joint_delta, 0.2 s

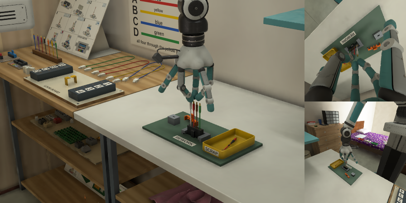R joints 18 54 99 0 26 -32, 566 -160 128, 1 0 -100, 97 25 1, 9, tips 0 -13 146, 100 -33 140, 9 9 146, -6 9 146, -91 -30 144. Torso joints 857. Camera -44 -1204 591, 39 85 -37, 90 -43 -4

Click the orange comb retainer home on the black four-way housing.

R488492499501510446521t500489500i507498494m506510500r492510500l487496492
